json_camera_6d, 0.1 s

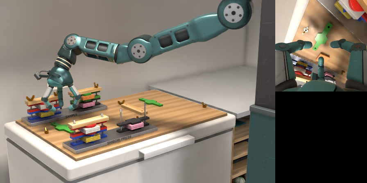R -281 63 1700, 1 96 27, 73 -19 65, 56, tips 0 -36 142, 32 18 142, -31 18 142. Base. Camera 618, -1 -96 -27
{"arm": {"position": [-0.281, 0.063, 1.700], "rotation": [-0.681, -0.194, 0.706, 0.732, -0.193, 0.653], "gripper": 0.056, "thumb": [0.000, -0.036, 0.142], "index": [0.032, 0.018, 0.142], "middle": [-0.031, 0.018, 0.142]}, "base": [0.000, 0.000, 0.000]}

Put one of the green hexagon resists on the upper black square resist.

{"arm": {"position": [-0.281, 0.086, 1.706], "rotation": [-0.681, -0.193, 0.706, 0.732, -0.193, 0.653], "gripper": 0.055, "thumb": [0.000, -0.036, 0.142], "index": [0.031, 0.018, 0.141], "middle": [-0.031, 0.018, 0.141]}, "base": [0.000, 0.000, 0.000]}
